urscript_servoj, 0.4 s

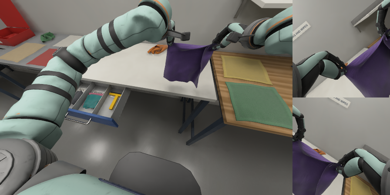R joints 88 69 -54 117 73 -77 101, 576 -127 1109, 36 31 -88, 93 0 38, 0, tips 14 37 102, 18 48 105, 3 46 103. L joints 89 44 -48 110 73 -107 109, 576 37 1108, 37 -17 -91, -93 0 -38, 0, tips 15 -38 102, 19 -49 106, 3 -46 103. Torso joints 201. Base. Head 15 45. Camera 157 19 1311, 55 18 -82, 25 -97 -5
servoj([1.5352, 1.2009, -0.9459, 2.0406, 1.2695, -1.3353, 1.7614]) # right
rq_move(255) # right
set_thumb([0.014, 0.037, 0.102]) # right
set_index([0.018, 0.048, 0.105]) # right
set_middle([0.003, 0.046, 0.103]) # right
servoj([1.5491, 0.7731, -0.8343, 1.9168, 1.2710, -1.8689, 1.9003]) # left
rq_move(255) # left
set_thumb([0.015, -0.038, 0.102]) # left
set_index([0.019, -0.049, 0.106]) # left
set_middle([0.003, -0.046, 0.103]) # left
set_torso([0.201])
set_base([0.000, 0.000, 0.0000])
set_head([0.2619, 0.7871])

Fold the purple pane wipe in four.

servoj([1.5359, 1.2119, -0.9438, 2.0531, 1.2744, -1.3413, 1.7657]) # right
set_thumb([0.015, 0.047, 0.098]) # right
set_index([0.017, 0.038, 0.101]) # right
servoj([1.5505, 0.7793, -0.8320, 1.9279, 1.2798, -1.8794, 1.9073]) # left
set_thumb([0.014, -0.047, 0.099]) # left
set_index([0.016, -0.037, 0.101]) # left
set_middle([0.003, -0.044, 0.102]) # left
set_base([0.001, 0.000, 0.0000])
set_head([0.2600, 0.7885])
